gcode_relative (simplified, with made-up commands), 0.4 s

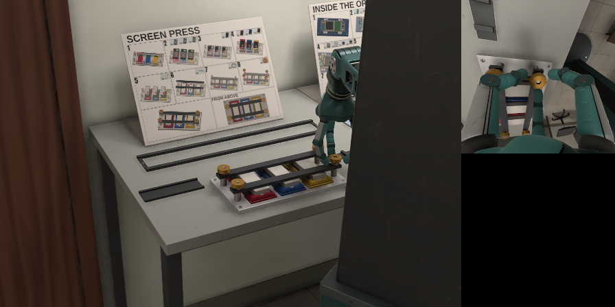R 406 362 923, -14 -11 -98, -75 -64 18, 40, tips 0 -29 152, 24 14 152, -24 14 152. Base. Camera -786 -151 1596, 73 50 -46, 56 -83 1

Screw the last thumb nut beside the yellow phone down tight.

G91 G1 X1.1 Y0.3 Z0.4 A0.1 B-0.5 C-0.7 S31.3
M100 (thumb) 0.0 4.8 -0.4
M100 (index) -2.8 -2.0 1.1
M100 (middle) 4.3 -2.0 -0.1
